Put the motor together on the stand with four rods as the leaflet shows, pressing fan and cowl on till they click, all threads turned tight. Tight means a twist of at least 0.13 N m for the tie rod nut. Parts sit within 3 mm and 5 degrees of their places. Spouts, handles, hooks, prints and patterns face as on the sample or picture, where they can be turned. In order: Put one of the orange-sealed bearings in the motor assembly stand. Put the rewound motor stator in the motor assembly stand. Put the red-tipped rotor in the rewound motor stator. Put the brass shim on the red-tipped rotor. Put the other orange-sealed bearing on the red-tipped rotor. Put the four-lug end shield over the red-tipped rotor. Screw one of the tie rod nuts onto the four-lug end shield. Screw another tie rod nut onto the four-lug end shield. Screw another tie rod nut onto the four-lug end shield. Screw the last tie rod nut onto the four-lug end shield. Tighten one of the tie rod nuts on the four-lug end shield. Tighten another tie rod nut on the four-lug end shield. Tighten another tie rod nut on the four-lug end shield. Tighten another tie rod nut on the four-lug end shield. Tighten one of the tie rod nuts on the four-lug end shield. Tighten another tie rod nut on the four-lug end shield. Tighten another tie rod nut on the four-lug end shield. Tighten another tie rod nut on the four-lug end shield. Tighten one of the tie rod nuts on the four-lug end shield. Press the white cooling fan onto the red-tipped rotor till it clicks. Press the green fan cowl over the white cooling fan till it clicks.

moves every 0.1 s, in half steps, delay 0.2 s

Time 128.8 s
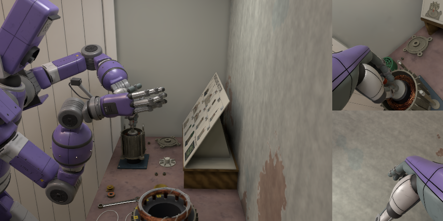C522 R485572464579482559559490420096t515488623i521606624m504606625r487607622e414655472 L459647579497600501486500401010t515465623i523441625m506439624r490460565e414578610

L500504500t503475490i498513495m499512494r500500497
Lt500500501i500499500m500500501r500500501
L500504503t500495499i499502499m500498501r500500499
L500504503t501491497i499505498m501500500r500500497
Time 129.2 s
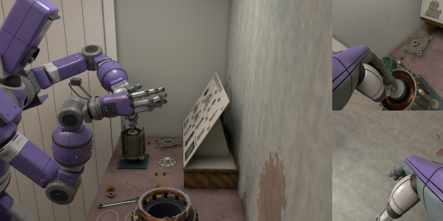C522 R485572464579482559559490419096t515488623i521606624m504606625r487607622e414655472 L459648579497600500486500401002t516461622i523444624m506445622r490460564e414578610

L500506503t501494498i499503499m500501499r500500497
Lt500496499i500502500m500501500r500500497
L500506503t500499500i500501500m500499501r500500497
Lt500500501i500500501m500498501
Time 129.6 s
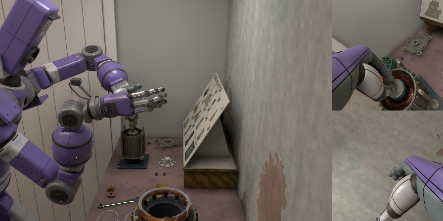C522 R485572464579482559559490419096t515488623i521606624m504606625r487607622e414655472 L459649579497600501486500401004t516462623i523443624m506443623r490460562e414578610

L500506500t500501500m500498501r500499498
L500506500i500499500r500499500
L500506500i500501500m500500501r500500502
Lr500500503
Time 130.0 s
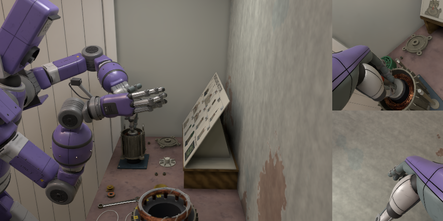C522 R485572464579483559559490420096t515488623i521606624m504606625r487607622e414655472 L459650579497600501486500401007t515464624i523443625m506441624r490459559e414579610

L500504500t500500501
L500504500r500500502
L500504500t500501500i501500500
L500508500r500501502
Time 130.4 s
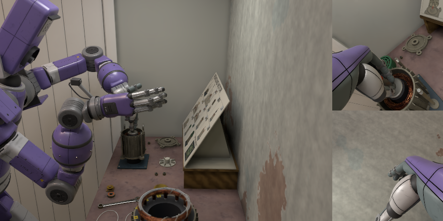C522 R485572464579482559559490420096t515488623i521606624m504606625r487607622e414655472 L459651579497600501486500401008t515465624i523443625m506441625r490459562e415579610

L500512500m500499500
L497514500i499500500
L497514500r500500501
L497520500t501499500
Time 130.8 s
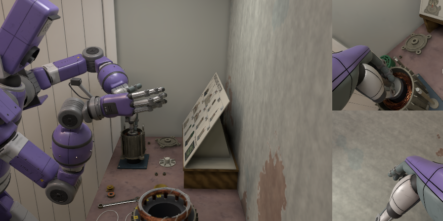C522 R485572464579482559559490420096t515488623i521606624m504606625r487607622e414655472 L459652579497600501486500401010t515467624i524442625m506440625r490460564e415580610

L499524501
L497528503t501499500
L497528503
L496526501
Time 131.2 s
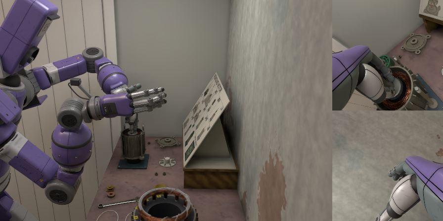C522 R485572464579482559559490419096t515488623i521606624m504606625r487607622e414655472 L459653579498600501486500401011t515467624i523443625m506440625r490460565e415581610

hold
hold
hold
L497522503
